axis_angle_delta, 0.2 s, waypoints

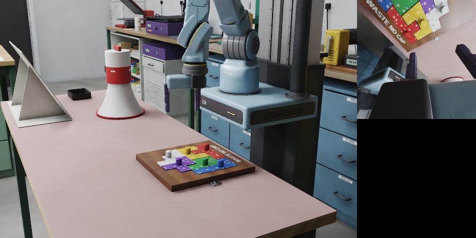R 417 293 150, 1 0 -100, 94 -33 0, 72. Base. Camera 963 1261 446, -43 -85 -29, -89 46 -1

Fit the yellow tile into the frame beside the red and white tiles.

position: -0.1 -0.1 0.2; rotation: 0.66 -0.71 0.25 0.1
base: 0.0 0.0 0.0
